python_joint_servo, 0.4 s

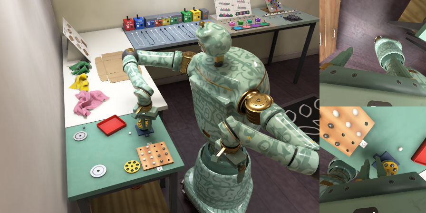R joints 114 37 -102 121 123 -97 69, 436 -128 75, 0 0 -100, 68 -73 0, 19. L joints 87 84 -58 144 151 -128 107, 313 320 136, -9 0 -100, 0 -100 0, 110. Torso joints 213. Base. Camera 843 780 924, -38 -71 -59, -87 50 -4
right.servo_j([1.988, 0.643, -1.789, 2.106, 2.147, -1.686, 1.204])
right.gripper.move(0.019)
left.servo_j([1.515, 1.473, -1.016, 2.510, 2.639, -2.238, 1.864])
left.gripper.move(0.110)
torso.move(0.213)
base.move(0.000, 0.000, 0.000)

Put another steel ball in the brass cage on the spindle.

right.servo_j([1.971, 0.353, -1.773, 2.013, 2.141, -1.648, 1.392])
right.gripper.move(0.023)
left.servo_j([1.514, 1.473, -1.016, 2.509, 2.637, -2.236, 1.862])
